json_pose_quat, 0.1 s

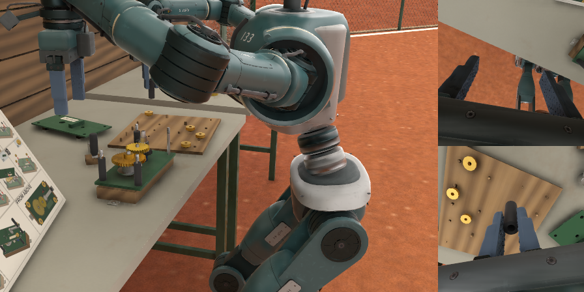R 395 -294 195, 0 -1 -100, 87 48 -1, 17. L 417 322 317, 0 0 -100, 0 -100 0, 80. Base. Camera 118 1154 559, 5 -93 -35, -100 -6 2
{"right": {"position": [0.395, -0.294, 0.195], "rotation": [0.001, 0.508, 0.862, -0.006], "gripper": 0.017}, "left": {"position": [0.417, 0.322, 0.317], "rotation": [0.000, 1.000, 0.001, -0.002], "gripper": 0.080}, "base": [0.000, 0.000, 0.000]}

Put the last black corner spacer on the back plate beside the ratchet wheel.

{"right": {"position": [0.374, -0.251, 0.195], "rotation": [0.000, 0.432, 0.902, -0.005], "gripper": 0.000}}
